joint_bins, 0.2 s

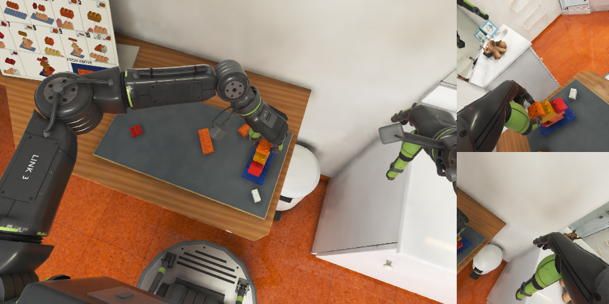R joints 73 59 -38 109 -113 100 -144, 488 -314 1063, 0 0 -100, 100 0 0, 96, tips 15 -12 123, 21 106 124, 4 106 125, -13 107 122, -28 104 102. L joints 91 12 -97 74 118 -55 -45, 487 -82 885, 0 0 -100, 12 99 0, 15, tips 15 -26 124, 15 -67 125, 6 -45 62, -10 -42 56, -22 -42 51. Torso joints 355. Base. Camera 193 -85 1563, 34 12 -93, 32 -95 0

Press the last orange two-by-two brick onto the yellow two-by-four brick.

128 128 128 128 128 128 128 255 128 128 128 128 128 128 128 128 128 128 128 128 128 128 128 128 128 127 129 127 129 130 0 128 128 128 128 128 128 128 128 128 128 128 128 128 128 128 128 128 128 128
